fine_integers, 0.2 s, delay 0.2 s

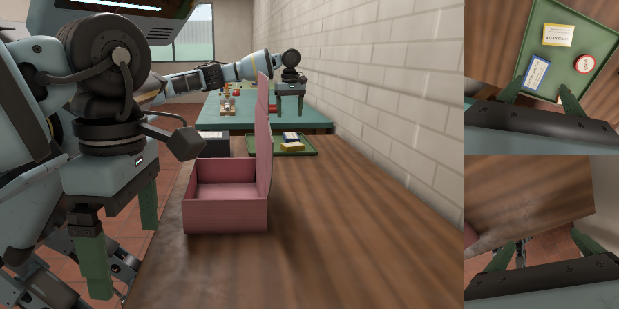R 363 -378 146, 0 0 -100, 0 -100 0, 110. L 580 560 120, 3 -3 -100, -96 -28 -2, 72. Base. Camera 522 -655 358, -13 94 -32, 99 14 -1
36313,-37773,14605,31401,12,46,11000,57967,55963,12025,25089,-18735,668,7200,0,0,0

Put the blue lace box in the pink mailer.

36326,-37773,14606,31404,14,44,11000,60272,58401,10758,23218,-21058,-91,7200,-27,-3,2
